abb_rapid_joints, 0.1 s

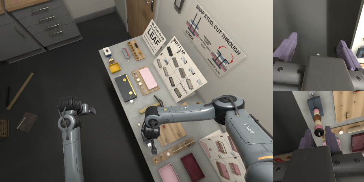R joints 47 25 -100 101 -71 -38 153, 234 -93 191, -11 -2 -99, 17 -98 1, 31. L joints -2 -1 3 102 -2 -100 -1, 420 260 264, 0 0 -100, 0 -100 0, 94. Torso joints 756. Base. Camera 215 -9 1043, 36 -6 -93, -17 -99 0
T_ROB_R: MoveAbsJ [47.1,25.3,-99.9,101.3,-71.4,-37.7,153.2], vmax, fine, tool0;
T_ROB_R: g_MoveTo 31.3;
T_ROB_L: MoveAbsJ [-2.0,-0.5,2.9,102.3,-2.3,-100.3,-0.6], vmax, fine, tool0;
T_ROB_L: g_MoveTo 94.0;
Set_torso [755.6];
Set_base [0.0,0.0,0.0];

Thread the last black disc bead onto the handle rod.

T_ROB_R: MoveAbsJ [47.1,25.3,-99.9,101.3,-71.3,-37.7,153.1], vmax, fine, tool0;
T_ROB_R: g_MoveTo 40.1;
Set_base [-0.1,-0.1,0.0];
